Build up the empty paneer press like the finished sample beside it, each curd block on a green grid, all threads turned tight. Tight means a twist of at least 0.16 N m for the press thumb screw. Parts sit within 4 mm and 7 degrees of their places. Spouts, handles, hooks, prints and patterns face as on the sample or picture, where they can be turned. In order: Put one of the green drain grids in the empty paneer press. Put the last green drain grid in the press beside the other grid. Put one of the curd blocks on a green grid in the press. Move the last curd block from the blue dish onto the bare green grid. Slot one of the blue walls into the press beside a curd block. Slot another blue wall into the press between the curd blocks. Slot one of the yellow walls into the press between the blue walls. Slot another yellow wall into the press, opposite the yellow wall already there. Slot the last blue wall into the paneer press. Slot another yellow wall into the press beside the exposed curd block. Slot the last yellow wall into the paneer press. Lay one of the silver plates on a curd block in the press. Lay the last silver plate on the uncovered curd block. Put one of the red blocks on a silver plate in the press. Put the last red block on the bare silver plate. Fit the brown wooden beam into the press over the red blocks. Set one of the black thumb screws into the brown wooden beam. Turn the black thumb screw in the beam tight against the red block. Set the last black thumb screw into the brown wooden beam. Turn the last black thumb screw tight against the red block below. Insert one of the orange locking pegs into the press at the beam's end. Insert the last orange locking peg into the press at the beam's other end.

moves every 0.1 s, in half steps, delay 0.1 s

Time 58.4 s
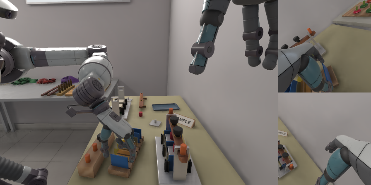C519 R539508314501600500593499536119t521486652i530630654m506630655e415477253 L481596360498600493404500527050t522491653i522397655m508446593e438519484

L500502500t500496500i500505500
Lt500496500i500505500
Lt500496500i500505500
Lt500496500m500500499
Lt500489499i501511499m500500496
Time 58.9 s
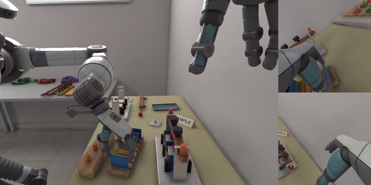C519 R539508314501600500593499536119t521486652i530630654m506630655e415477253 L481597360498600493404500527042t522487653i522403655m508446593e438519484

L500492500t501481498i502518497
L500480500t501481498m500500496
L500466500t501479498i502520497m500500496
L500456500m500500496e499468502
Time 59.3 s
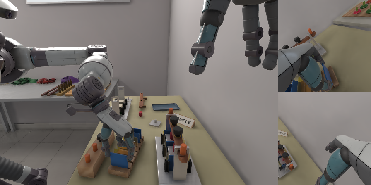C519 R539508314501600500593499536119t521486652i530630654m506630655e415477253 L481593360498600493404500527040t522485653i521404654m508446587e438518484

L500440504m500500496e497460505
L499424511m500500496e493452517
L496412528e486446533
L493408546500498500500m500500496e479442546
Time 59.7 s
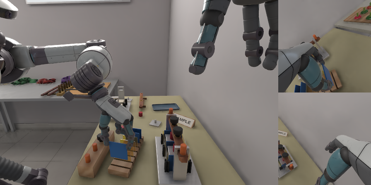C519 R539508313501600500593499536119t521486652i530630654m506630655e415477253 L481579362498600493404500527040t521485653i521404654m508446582e436508487

L490416568500496500500e470446566
L486432586499494502500e462458580
L485454601499494502500m500499498e455474594
L485466609499494502500e449484600
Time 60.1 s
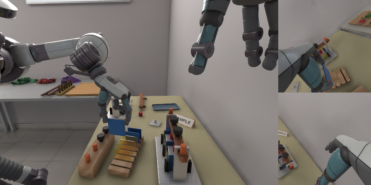C519 R539507314501600500593499536119t521486652i530630654m506630655e415476253 L478564378499600492403501523040t521485653i521404654m508445579e429500502

L483480612499494502500e444490601
L485480613499494502500e438492598
L484476610499494502500e433492596
L482482611499492502500e428498593
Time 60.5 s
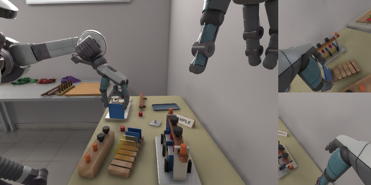C519 R539507314501600500593499537119t521486652i530630654m506630655e415477253 L475560398499600491402501520041t521485653i521404654m508445578e420498518

L483480612499492502500e424498588
L483480612500494500500e418498585
L484478610499494502500e414494580
L484478610499494502500e411494574
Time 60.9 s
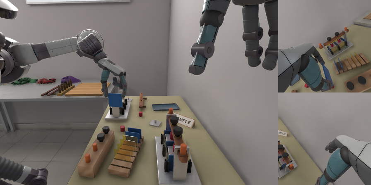C519 R539508314501600500593499537119t521486652i530630654m506630655e415477253 L471556423499599490401501515041t521485653i521404654m508445578e400498540

Re499498502 L484478610499494502500e410500571
L483480612500492500500e405506568
L486478611500492500500e404502561
L481494613499494502500e403512556
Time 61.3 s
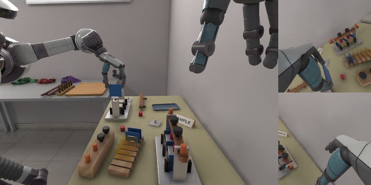C519 R539507314501600500593499536119t521486652i530630654m506630655e415476253 L467552446500599489400501510041t521485653i521404654m508445578e380499554

L484510608499494502500
L488532601500494500500
L490566579499494502500
L493590553e460546519
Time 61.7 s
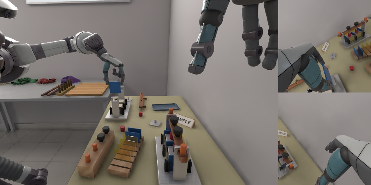C519 R539508314501600500593499536119t521486652i530630654m506630655e415476253 L464558466500599488400501506041t521485653i521404654m508445578e363506563

L496598528e481542510
L499594511e495542504
L500574500e501534503
L499554497
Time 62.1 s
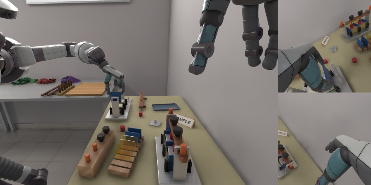C519 R539508314501600500593499536119t521486652i530630654m506630655e415477253 L464576469499599487400500505041t521485653i521404654m508444578e361514564

L500530500
hold
hold
hold
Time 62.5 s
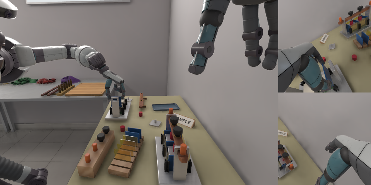C519 R539508314501600500593499536119t521486652i530630654m506630655e415476253 L464580469500599488400500505041t521485653i521404654m508445578e361516564

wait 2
L503504499
L504508497502498501500
L504512497
L503510499
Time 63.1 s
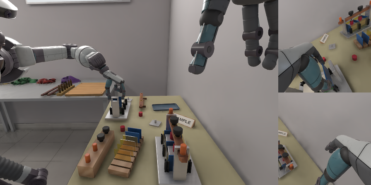C519 R539508314501600500593499536119t521486652i530630654m506630655e415476253 L464581469499599488400500504041t521485653i521404654m508445578e362516564

L501512503
L499512502
L499512502
L500512500
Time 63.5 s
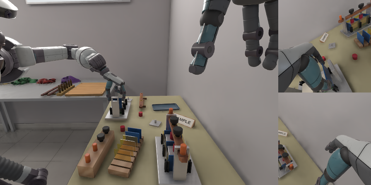C519 R539508314501600500593499536119t521486652i530630654m506630655e415476253 L464583469499599488400500504041t521485653i521404654m508445578e362517564

L501512498
L501514498
L500512500
L499512502
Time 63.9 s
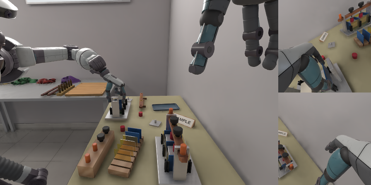C519 R539508314501600500593499536119t521486652i530630654m506630655e415476253 L464586469499599488400500504041t521485653i521404654m508445578e363519563

L500512500
L500512500
L500512500
L500512500
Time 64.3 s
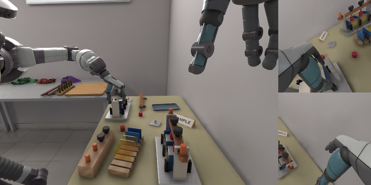C519 R539508314501600500593499536119t521486652i530630654m506630655e415476253 L464588469499599488400500504041t521485653i521404654m508445578e363520563

L500514500e503500499
L500512500
L500512500
L500512500
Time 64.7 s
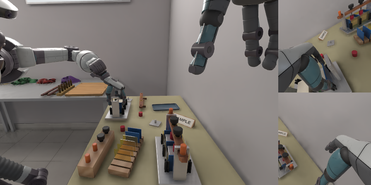C519 R539508314501600500593499536119t521486652i530630654m506630655e415476253 L464591469499599488400500504041t521485653i521404654m508445578e363521563

L500512500
L500512500t500484498i502515498
L500508500t500495500i501505500
L500506500t500501500i500499500
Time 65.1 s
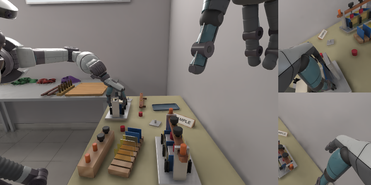C519 R539508314501600500593499536119t521486652i530630654m506630655e415476253 L464593469499599488400500504041t521485653i521404654m508445578e363522563

hold
Li500499500
Lt500501500
Lt500503500i500497500
Lt500507500i500491500m500501504
Lt500505500m500501507
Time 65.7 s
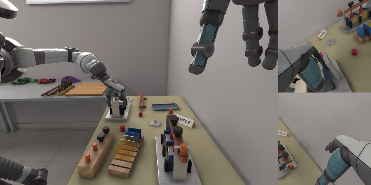C519 R539508314501600500593499536119t521486652i530630654m506630655e415476253 L464594469499599488400500504049t521490653i521398655m508445579e363522563

Lt500501500i500495500m500499509
L500496500t500498500m500500508
L500486500i500501500m500500507
L500468500t500501500i500499500
